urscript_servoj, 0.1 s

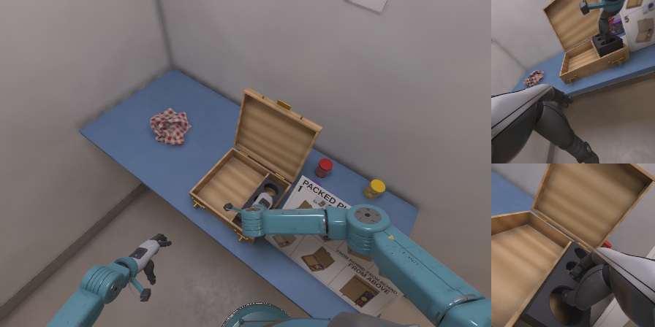R joints 63 0 -97 71 26 -90 132, 496 -9 75, 14 11 -98, 67 -74 2, 17, tips 15 29 124, 21 59 125, 4 62 125. L joints -4 68 -22 112 62 -37 9, 365 324 92, -9 -15 -98, -93 36 3, 96, tips 15 12 123, 21 -106 124, 4 -106 125. Torso joints 425. Base. Camera 165 136 922, 52 -14 -84, -17 -98 6
servoj([1.0920, 0.0054, -1.6893, 1.2323, 0.4621, -1.5793, 2.3067]) # right
rq_move(211) # right
set_thumb([0.015, 0.029, 0.124]) # right
set_index([0.021, 0.059, 0.125]) # right
set_middle([0.004, 0.062, 0.125]) # right
servoj([-0.0668, 1.1829, -0.3908, 1.9548, 1.0762, -0.6446, 0.1650]) # left
rq_move(0) # left
set_thumb([0.015, 0.012, 0.123]) # left
set_index([0.021, -0.106, 0.124]) # left
set_middle([0.004, -0.106, 0.125]) # left
set_torso([0.425])
set_base([0.000, 0.000, 0.0000])

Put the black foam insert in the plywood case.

servoj([1.0891, -0.0374, -1.6895, 1.1504, 0.4889, -1.5804, 2.2538]) # right
rq_move(250) # right
set_thumb([0.016, 0.040, 0.121]) # right
set_index([0.020, 0.050, 0.121]) # right
set_middle([0.004, 0.059, 0.124]) # right
set_base([0.000, 0.000, -0.0002])
